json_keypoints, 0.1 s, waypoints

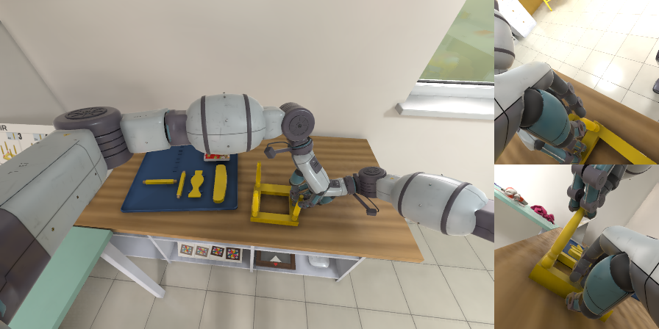R 632 -141 34, -1 57 -82, -4 82 57, 18, tips 21 38 153, 30 77 154, 6 77 154. L 571 -113 153, 9 16 -98, 49 85 18, 0, tips 24 -51 151, 34 -75 155, 8 -64 151. Base. Head 6 46. Camera 185 8 684, 69 7 -72, 10 -99 0
{"right": {"points": [633.1, -210.0, 133.0, 632.3, -157.3, 23.5, 630.8, -125.7, 45.4], "thumb": [21.4, 38.5, 153.0], "index": [30.0, 77.2, 154.3], "middle": [5.8, 77.5, 154.5]}, "left": {"points": [561.0, -132.9, 271.2, 576.3, -104.8, 155.1, 566.6, -121.8, 151.4], "thumb": [23.8, -50.6, 151.5], "index": [34.0, -75.3, 154.5], "middle": [8.0, -64.4, 151.2]}, "base": [0.0, 0.0, 0.000], "head": [0.105, 0.803]}

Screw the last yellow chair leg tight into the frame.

{"right": {"points": [634.4, -209.0, 127.7, 631.8, -155.6, 18.9, 630.7, -127.2, 38.3], "thumb": [21.1, 38.6, 153.4], "index": [30.0, 77.3, 155.2], "middle": [6.7, 70.8, 152.9]}, "left": {"points": [559.1, -133.3, 270.8, 579.7, -95.1, 156.8, 558.5, -132.9, 148.8], "thumb": [20.8, -34.5, 153.5], "index": [33.9, -79.7, 154.5], "middle": [9.0, -81.4, 154.2]}, "base": [0.4, 0.3, 0.001], "head": [0.102, 0.803]}
